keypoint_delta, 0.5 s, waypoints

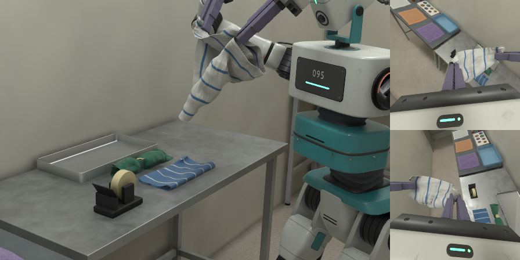R 27 148 1469, -32 73 -60, -65 30 70, 10. L 117 149 1305, -68 73 5, -25 -29 92, 3. Base. Camera 1446, 1 28 96, 100 -3 0

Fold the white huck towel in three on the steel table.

R500500500496502504502499497 L499500501502502495500499504 B493501339
